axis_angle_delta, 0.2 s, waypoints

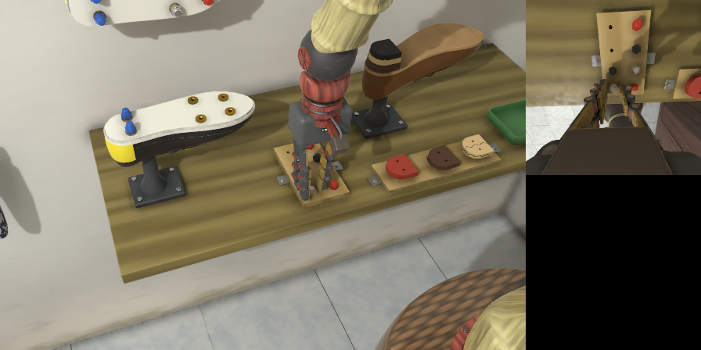R 512 -11 43, 1 0 -100, -12 -99 0, 26. Camera -60 391 787, 61 -32 -72, -45 -89 1

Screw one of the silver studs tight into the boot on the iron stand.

position: 0.0 0.0 -0.8; rotation: 0.02 -0.92 -0.40 0.1
